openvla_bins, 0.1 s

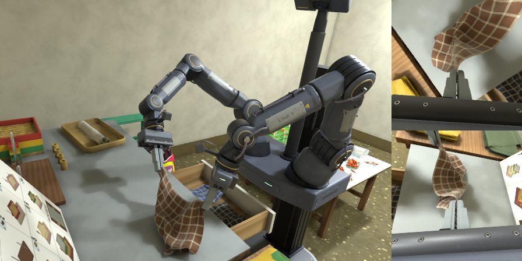R -118 119 881, 17 92 -36, -73 -12 -67, 2. L 31 207 773, -40 89 23, 11 -20 97, 2. Base. Camera 1390, 7 -92 -39

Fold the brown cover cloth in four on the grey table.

124 123 130 126 128 130 4 123 122 126 122 139 133 0 128 128 128
